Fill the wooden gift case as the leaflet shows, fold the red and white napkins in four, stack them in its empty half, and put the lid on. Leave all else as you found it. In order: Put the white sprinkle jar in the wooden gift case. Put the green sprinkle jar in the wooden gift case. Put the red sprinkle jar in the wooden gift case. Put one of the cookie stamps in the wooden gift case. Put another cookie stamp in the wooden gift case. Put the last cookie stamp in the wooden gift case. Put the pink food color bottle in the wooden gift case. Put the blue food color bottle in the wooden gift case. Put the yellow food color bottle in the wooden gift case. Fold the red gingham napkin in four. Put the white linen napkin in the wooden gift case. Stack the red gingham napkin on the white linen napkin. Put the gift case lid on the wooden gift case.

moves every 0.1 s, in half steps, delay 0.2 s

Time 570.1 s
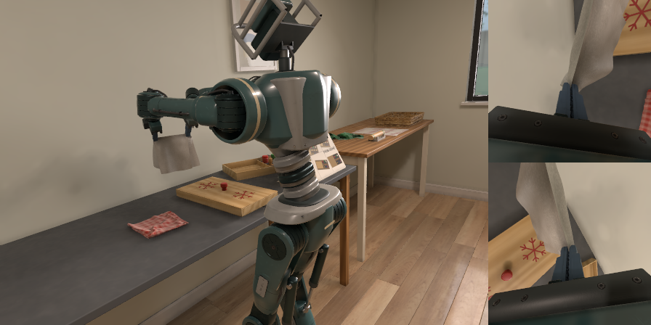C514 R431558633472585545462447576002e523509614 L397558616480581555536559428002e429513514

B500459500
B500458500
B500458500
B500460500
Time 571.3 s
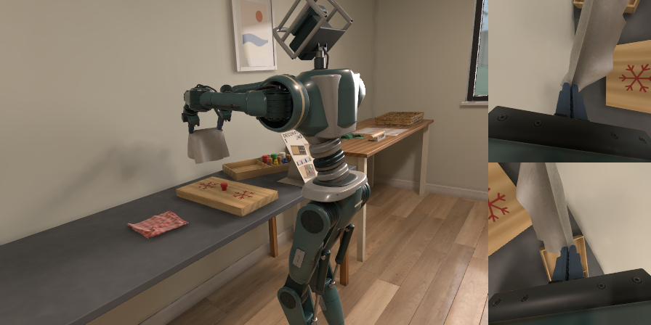C514 R466558670471585545462447576002e558509651 L432557653480581555536559428002e464513551

B500466501
B500468500
B500469500
B500470500
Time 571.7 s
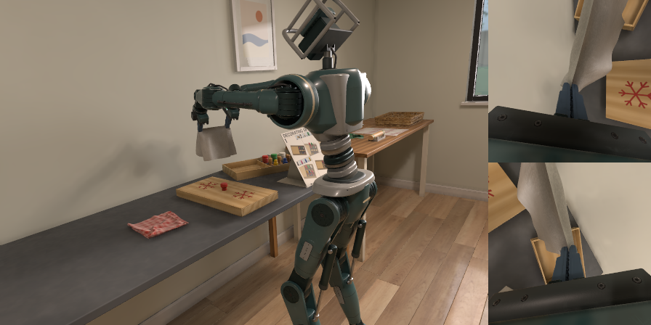C514 R476557680471585545462447576002e568509661 L442557663480581556537559428002e474513561

B500471500
B500473500
B500474500
B500475500
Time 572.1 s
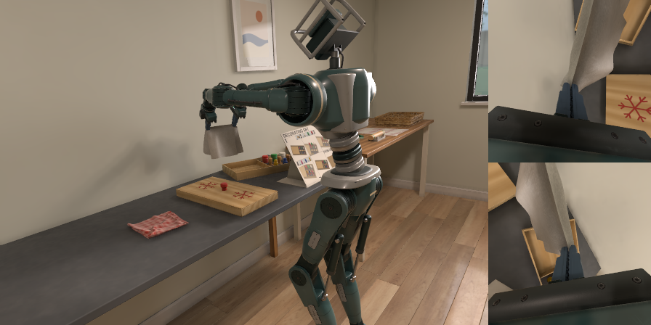C514 R485558690471585545462447576002e576509670 L451557672480581555537559428002e482513570

B500476500
B500478500
B500480500
B500482500
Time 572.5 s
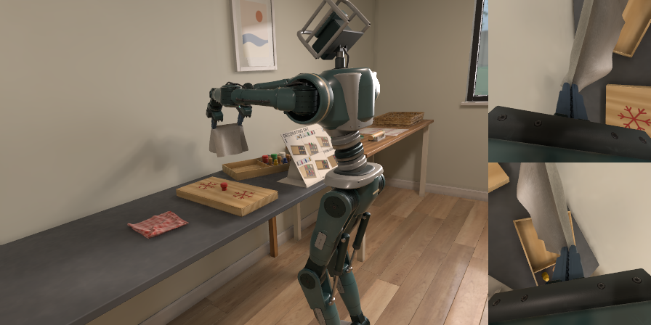C514 R492558697471585545462447576002e583509678 L458557680480581555537559428002e489513577

B500483500
B500485500
B500486500
B500488500
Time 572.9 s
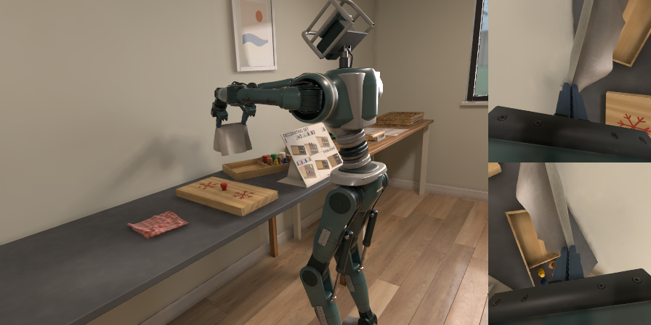C514 R497558703471585545462447576002e588509683 L463557685480581555537559428002e494513582

B500489500
B500491500
B500493500
B500495500
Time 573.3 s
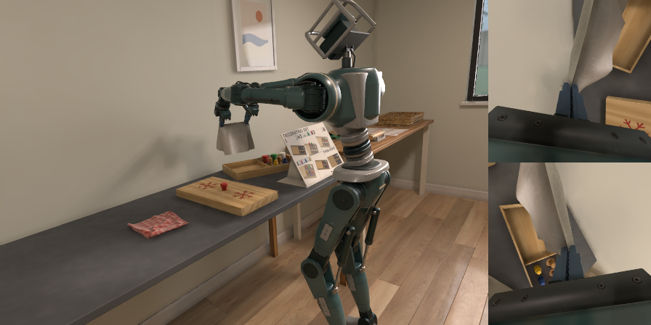C514 R500558706471585545462447576002e591509686 L466557689480581555537559428002e497513586

B500496500
hold
B502497497
B507492490
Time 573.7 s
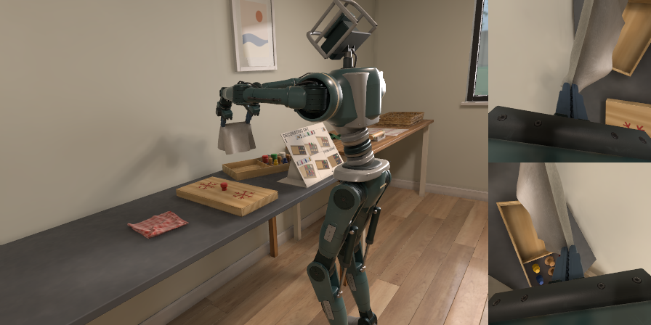C514 R502558708471585545462447576002e592509687 L468557690480581555537559428002e498513587

B511485483
L499504504 B512483480
B509488485
hold
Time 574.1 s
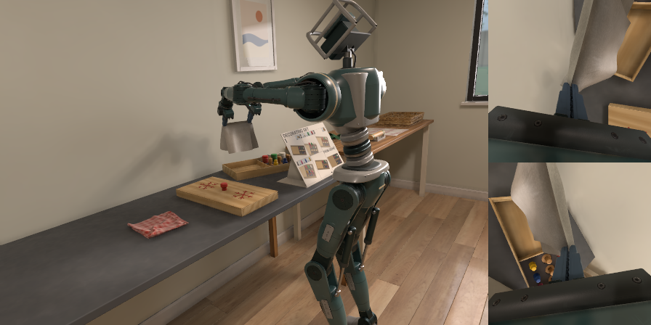C514 R506558716473585546464447577002e597509694 L472558700482581556534559427002e500513598

hold
hold
hold
hold
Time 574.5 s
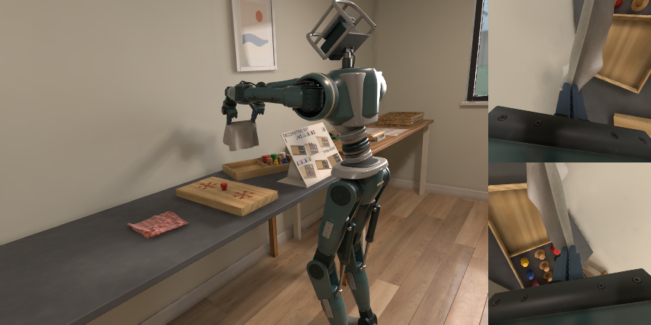C514 R509558721474585546466447578002e599509696 L474557705483581557533559426002e500513601

hold
hold
hold
hold
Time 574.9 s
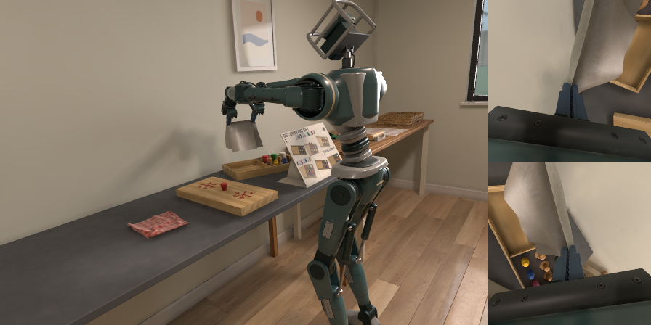C514 R509558721474585546466447578002e599509696 L475557705483581556533559426002e500513601

R500500500500500500500 L500500500500500500500
hold
hold
hold
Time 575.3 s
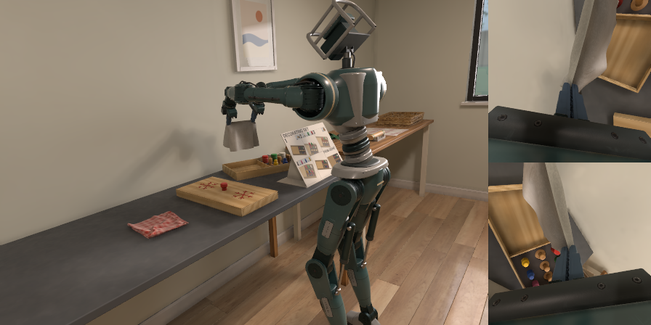C514 R509558721474585546466447578002e599509696 L475557705483581556533559426002e500513601

hold
hold
hold
hold
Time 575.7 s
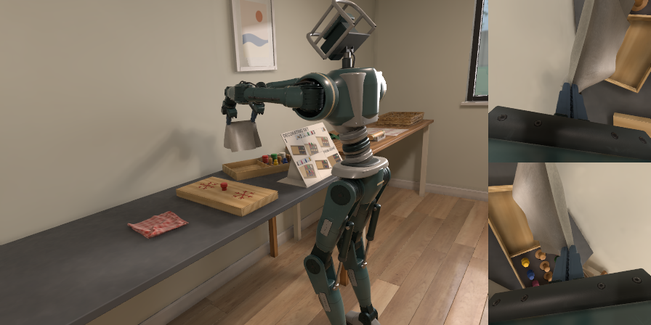C514 R509558721474585546466447578002e599509696 L475557705483581556533559426002e500513601

hold
hold
hold
hold
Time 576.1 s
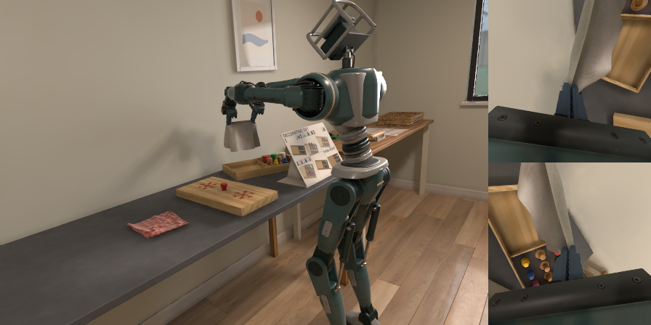C514 R509558721474585546466447578002e599509696 L475557705483581556533559426002e500513601

hold
hold
hold
hold
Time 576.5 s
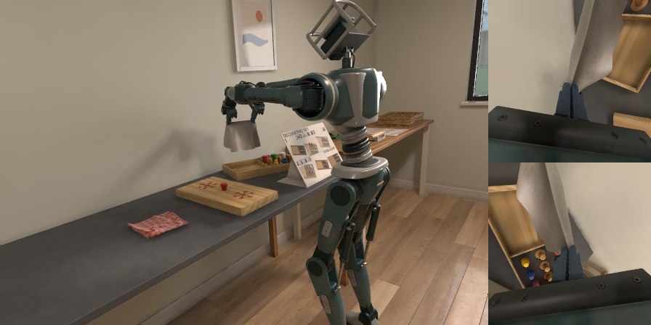C514 R509558721474585546466447578002e599509696 L475557705483581556533559426002e500513601

hold
hold
hold
hold
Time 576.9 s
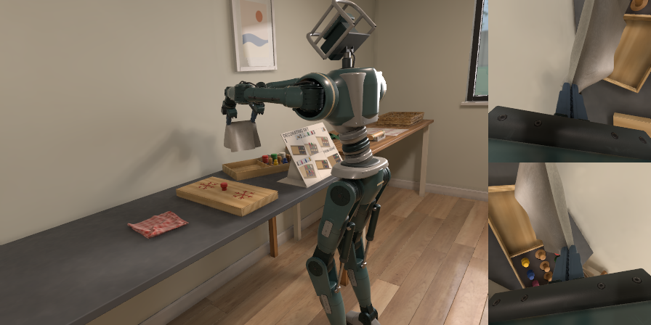C514 R509558721474585546466447578002e599509696 L475557705483581556533559426002e500513601

hold
hold
hold
hold
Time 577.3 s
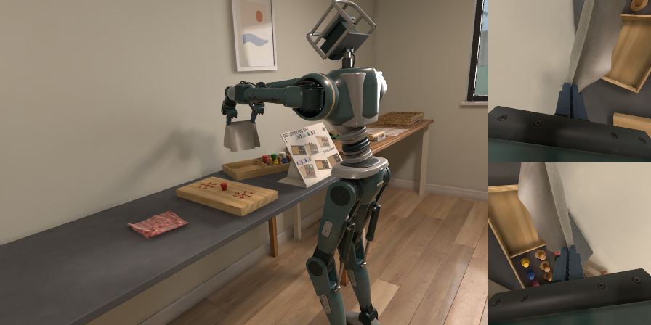C514 R509558721474585546466447578002e599509696 L475557705483581556533559426002e500513601

hold
hold
hold
Re498484496
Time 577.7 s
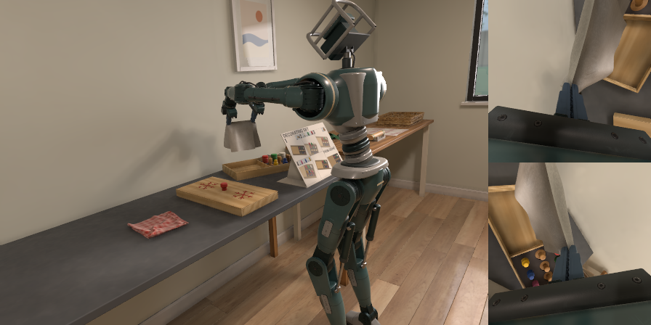C514 R509558721474585546466447578002e599509696 L475557705483581556533559426002e500513601

Re498464490
Re497456486
Re494458483
Re492456479
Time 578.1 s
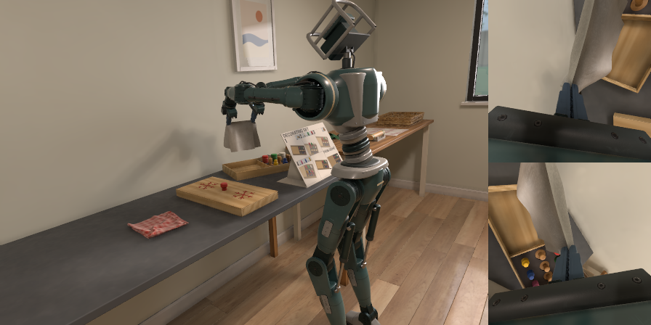C514 R509558721474585546466447578002e598503694 L475557705483581556533559426002e500513601

Re492456476
Re489460473
Re489462471
R501498501e488464469
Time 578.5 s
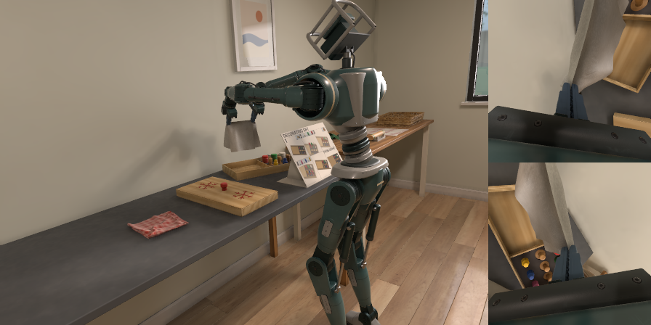C514 R509558721474585546466447578002e596494689 L475557705483581556533559426002e500513601

R501498501e490474476
hold
hold
hold
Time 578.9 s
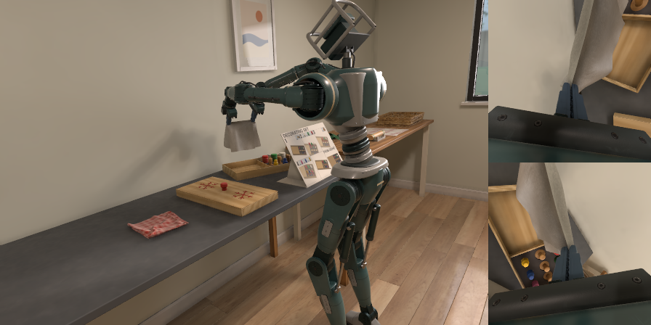C514 R509558721474585546466447578002e595489685 L475557705483581556533559426002e500513601

hold
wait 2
R499508507504500501500 L496508507504500501500
R496518516506500503500e497516506 L495518514507500504500
R493528521509500503500e497528511 L491528521511500505500
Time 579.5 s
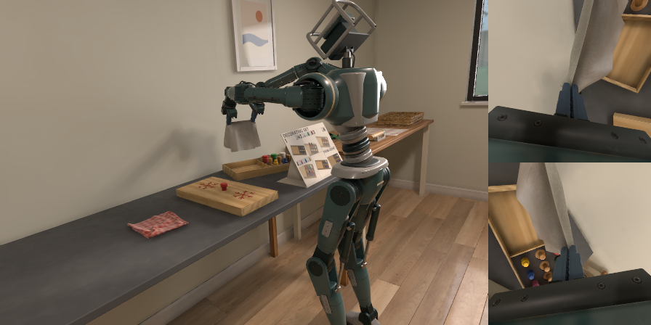C514 R509558721473584547466446577002e594489685 L475558706483580557533559427002e500514601

R492532526510500504500e496532513 L489530526514500508500
R492534528511500505500e495536514 L491534527514500508500
R492534528511500505500e498538514 L491532527516500507500
R492534528513502504500e496540510 L488534527517500508500
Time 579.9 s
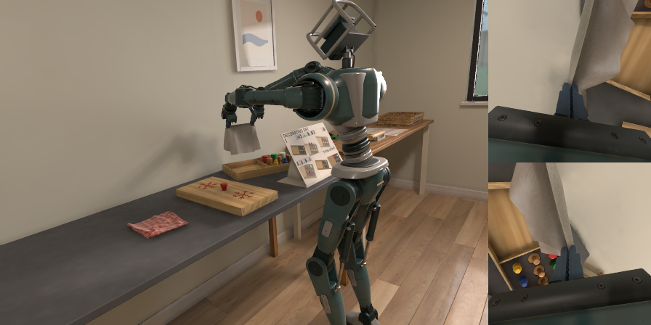C514 R507564726471580552467440573002e594496687 L473564711480574564530567432002e501518602

R492534528514502505500e495540509 L488534527517500508500
R494534527513500507500e497540511 L488534527514500508500
R494534527511500505500e497546511 L489534526514500508500
R492534528511500505500e496546507 L488532527516498510500
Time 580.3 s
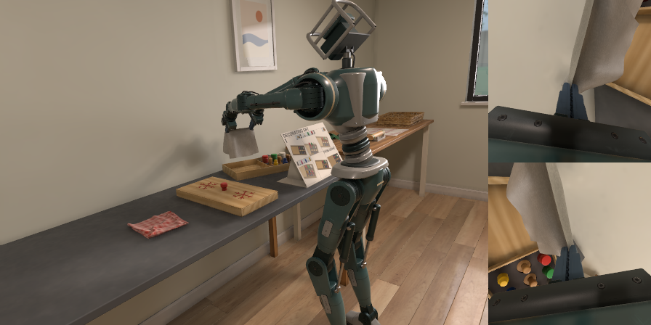C514 R506572732468574559470433568002e593504690 L471571717477565572526576440002e503525605

R492534528511500505500e494548506 L488532527516498507500
R494530527513500504500e499546504 L488532524516500507500
R496528524510502504500e496542502 L491528521513500507500
R498522520509502503500e499538501 L492520517511500505500
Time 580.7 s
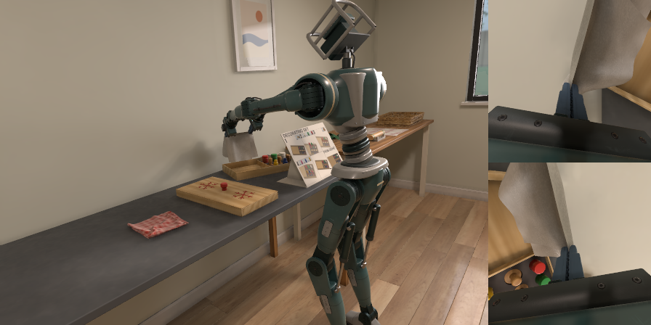C514 R504578738466568565472427562002e592514691 L469578722474556579522583449002e508533609

R498516514506500503500 L493516513507500504500
R499510510504500501500 L493510507
L496502502501498501500
hold
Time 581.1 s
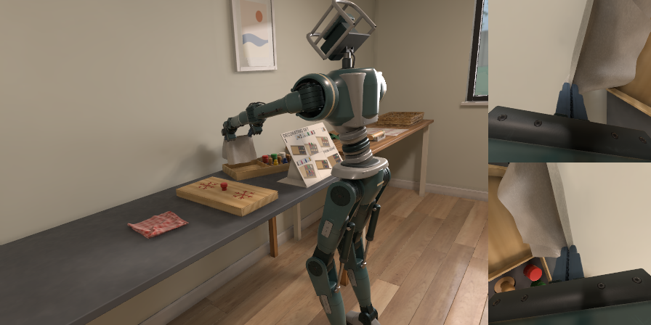C514 R503582741464564568474424559002e592520691 L468582725472551582520586453002e513538613

L496498499
hold
L497500500
hold
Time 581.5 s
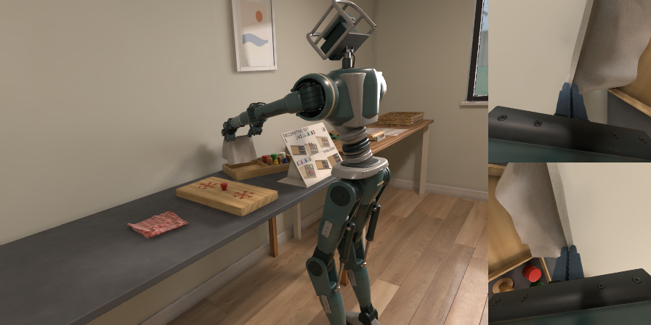C514 R503582741464564568474423559002e591520691 L468582725472550582520586454002e513537613

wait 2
R503512497499502499500 L497510494
R504524493496502499500 L498524490499500499500
R505538486494502497500 L500536483494500497500
R508542480491502497500 L502540477493498496500
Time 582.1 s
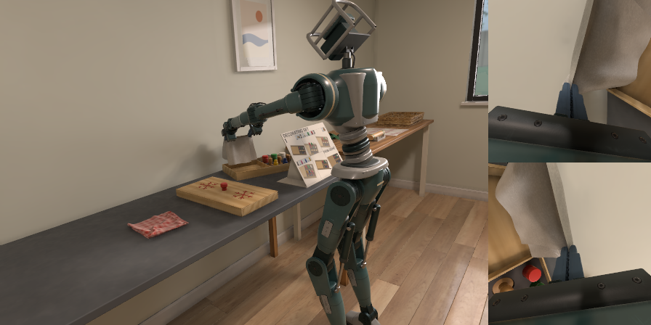C514 R503584740465565567474424560002e591521690 L468583725472550582520586453002e513539612

R512540470486502495500 L506538467489498495500
R518534464481502491500 L510534460484498493500
R519530460480502489500 L513530457481500493500
R522532460479500491500 L515532456483500492500
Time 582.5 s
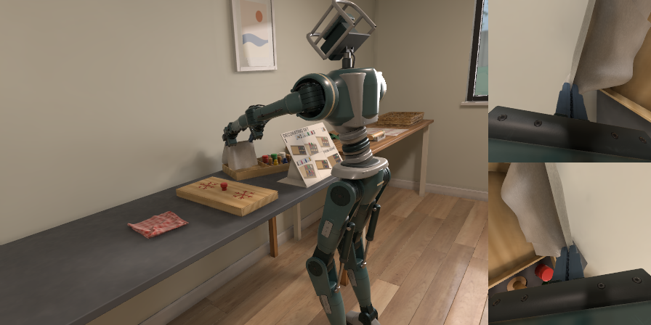C514 R505592735467571562472430566002e591524690 L470591720474556578523582448002e508539608

R520534461479500491500 L516532457483498492500
R520536461479502491500 L516536457480498492500
R519536463477502489500 L515538459479500491500
R519538463477500489500 L513540460479500491500
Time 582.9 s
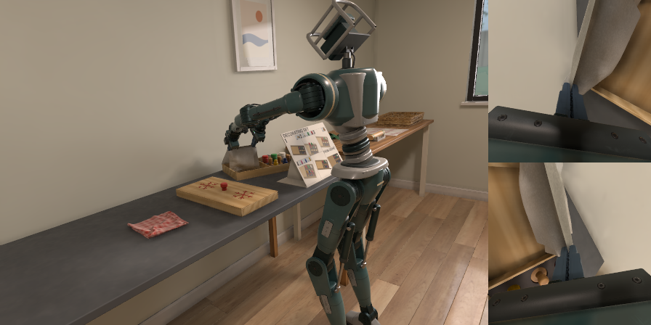C514 R508598726472582551468442575002e593525692 L474598711477567570527574438002e503537603

R519540466477500489500 L515540461479500491500
R519538466479502491500 L515538461480500492500
R516536466479502491500 L513536463480500492500
R515534467481500491500 L512534464481500493500
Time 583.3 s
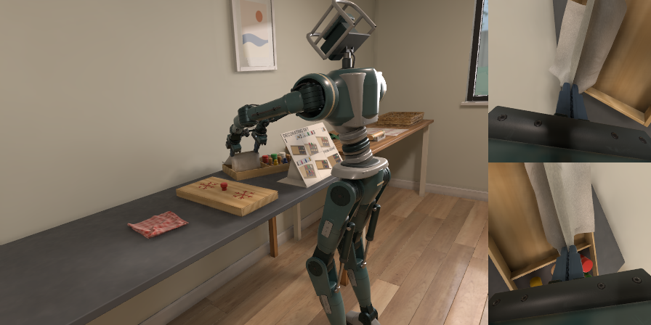C514 R512606719478590537464457583002e593529692 L477606704482578560531562428002e502538601

R514528474484500490500 L509526473484500493500
R509520481487500493500 L507520479489498495500
R507510490 L504510487
hold
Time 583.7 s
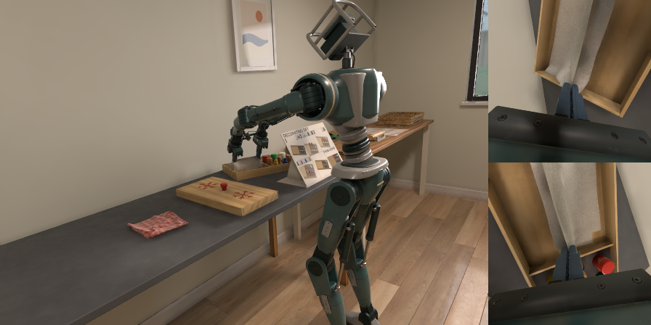C514 R514612713483595525463470588002e593533690 L479612698486585551534552422002e502539600

hold
hold
R505506491494500497500 L500506489493500499500
R509510481490500496500 L505512477487500496500
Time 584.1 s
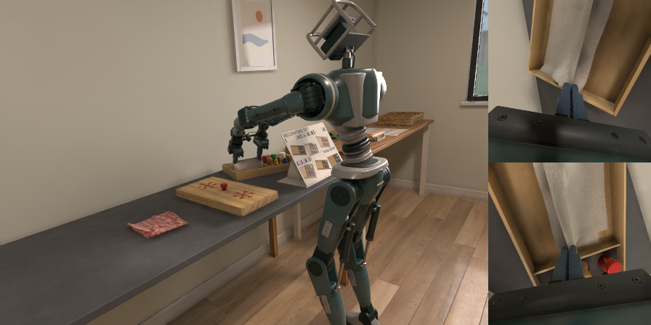C514 R515613712484596524462472588002e593533691 L480613697486586549535551421002e502539600

R516516471487500493500 L511518469484500493500
R519520466484500490500 L512522462481500493500
R518526464481500491500 L512526462479500493500
R516528468483500492500 L510530463477500492500
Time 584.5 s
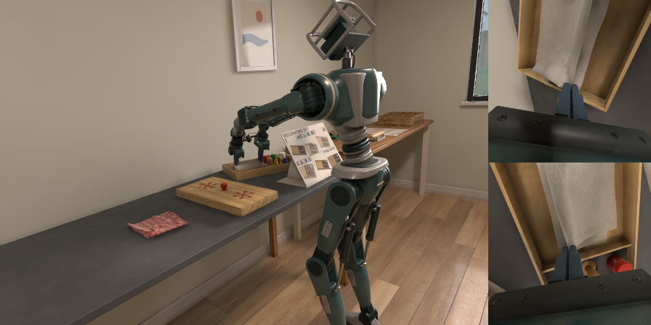C514 R517616706488598515461481590002e593535691 L482616691490591541536541417002e502540600

R515532476486500492500 L509532470480500492500
R511532483487500493500 L505532477484500493500
R508528488491500495500 L502528483487500496500
R508520491493500496500 L501522487491500497500
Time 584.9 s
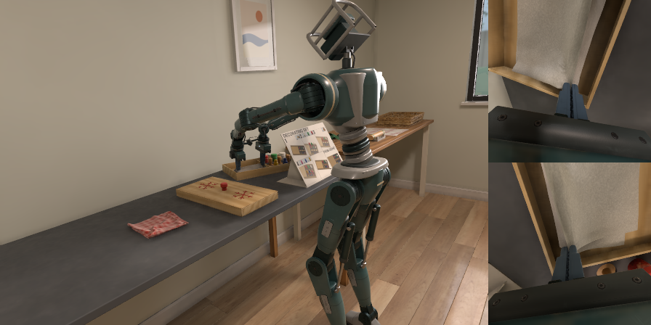C514 R519622701492600504460493592002e592539688 L485623685495596528538528412002e504542602

R506512494
L497502497497500500500
hold
R503500503
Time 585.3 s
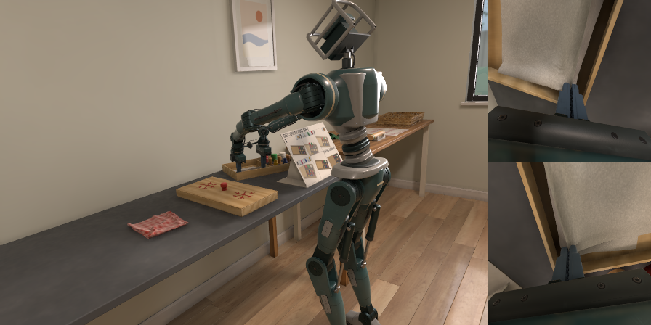C514 R520625699494600501460497592002e592542687 L485625684497597525538524411002e506544603

L497500497
hold
R503502503 L497504497
R503506503 L497506497497498500500
R504508501 L497510497496498499500
R506510500 L498512496496498499500
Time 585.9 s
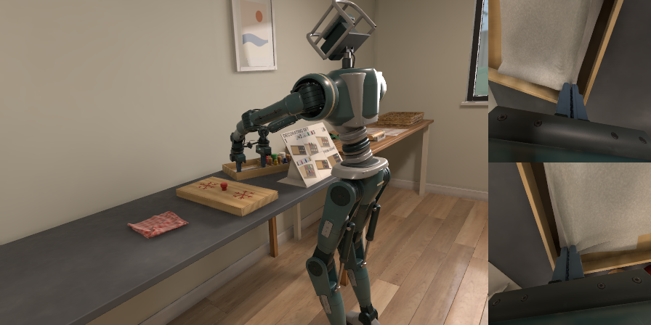C514 R520625699494600501460497592002e592542687 L485626684497597524538524411002e507544604

R504508501 L498512496
R504506501501502499500 L496508496497500500500
hold
hold
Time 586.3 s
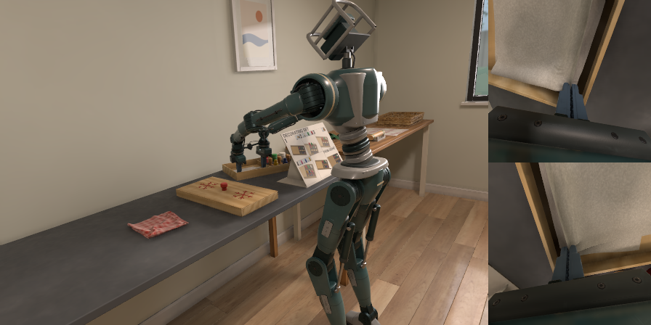C514 R520627699493600501460497592002e592543686 L485628684498597523539522411002e509546606

hold
R503500503500500497510 L496500499499498501510
R503498503500500497513 L496498499499498501513
L501496501
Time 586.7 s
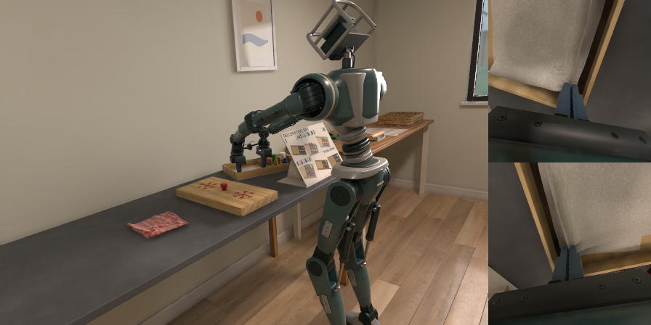C514 R520627699494600501461496592004e592543686 L485628684498598522539521410004e509546606

R500496500 L503496500
hold
L500498500
hold
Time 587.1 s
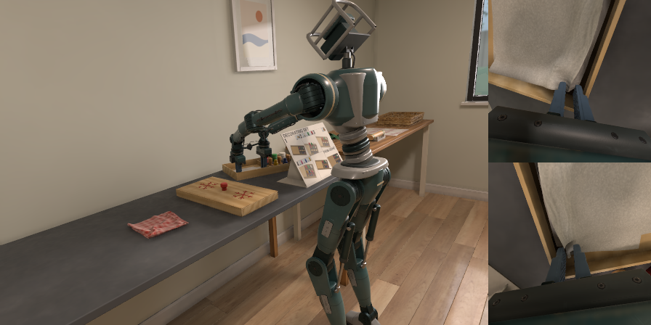C514 R521627699495600501461497592015e592542686 L485628683498598521540521411015e509545606

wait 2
R499482499501500501500 L501482501501502501500
R499464499503500503500 L501464501503502500500
R499446501504498504500 L500444503504500501500
R499438501504498504503 L500434503504500501503
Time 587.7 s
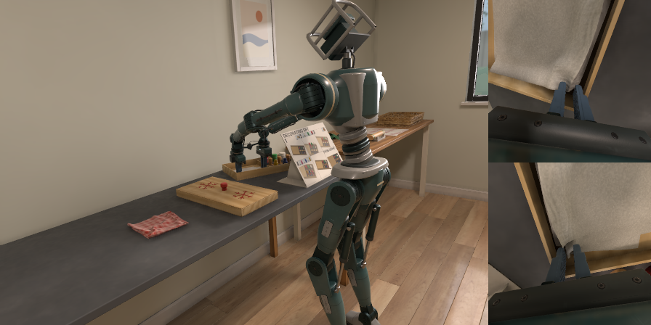C514 R521624699494600502461496592015e593540689 L485625684497597522539522410015e506543604

R502430504 L497430500504502501500
R504430507503500500500 L494430494503502500503
R506430508503500500500 L491430492503500500500
R507430510503500500505 L488432492
